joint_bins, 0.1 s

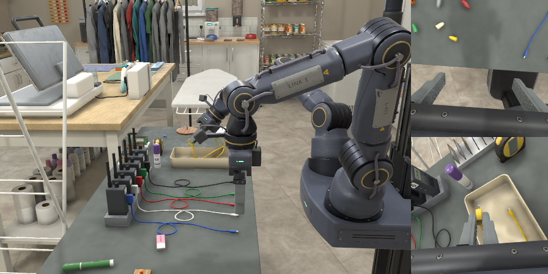R joints 57 52 74 110 -104 48 84, 568 -249 906, 66 9 -75, -27 -90 -34, 9. L joints 10 6 -7 98 -20 72 -11, 388 376 1006, 0 0 -100, 0 -100 0, 110. Torso joints 463. Base. Camera 391 1159 1426, 9 -94 -34, -100 -8 -2

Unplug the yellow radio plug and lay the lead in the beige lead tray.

127 133 126 124 129 129 136 1 128 128 128 128 128 128 128 255 128 128 128 128
